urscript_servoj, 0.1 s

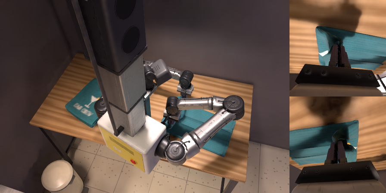R joints 103 24 -104 140 90 -75 105, 285 -60 125, 1 0 -100, -17 99 0, 6. L joints 90 13 -92 94 90 -88 -90, 498 -24 125, 0 0 -100, 17 -99 0, 6. Torso joints 331. Base. Camera -427 -474 1450, 46 40 -79, 59 -81 -6
servoj([1.7964, 0.4207, -1.8220, 2.4512, 1.5765, -1.3170, 1.8375]) # right
rq_move(238) # right
servoj([1.5690, 0.2339, -1.5995, 1.6324, 1.5697, -1.5393, -1.5754]) # left
rq_move(240) # left
set_torso([0.331])
set_base([0.000, 0.000, 0.0000])

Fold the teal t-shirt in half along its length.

servoj([1.7919, 0.4013, -1.8154, 2.4358, 1.5807, -1.3147, 1.8160]) # right
rq_move(244) # right
servoj([1.5673, 0.2672, -1.5987, 1.6592, 1.5669, -1.5407, -1.5566]) # left
rq_move(247) # left
set_base([0.001, 0.000, -0.0223])
